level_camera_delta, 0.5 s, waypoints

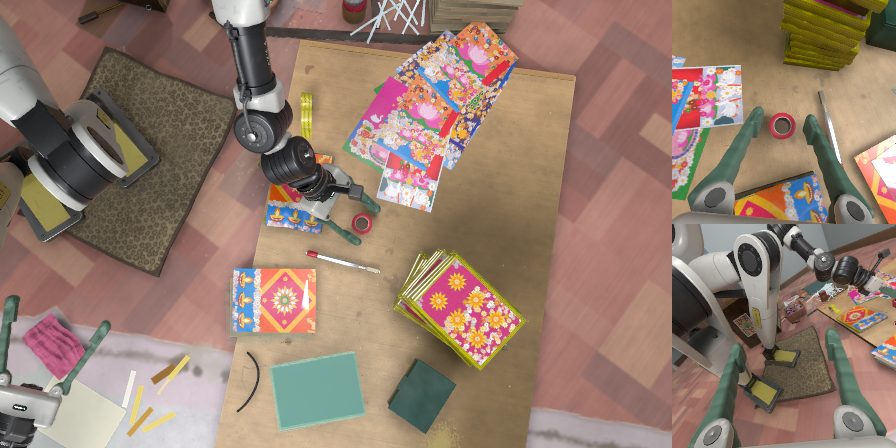R -442 833 -34, 26 14 95, 88 36 -30, 124. L 50 1078 149, 55 77 -33, -51 0 -86, 64. Camera 1138, 0 99 13, 100 0 0

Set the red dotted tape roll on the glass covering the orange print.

R500500500 L500518500500500500500
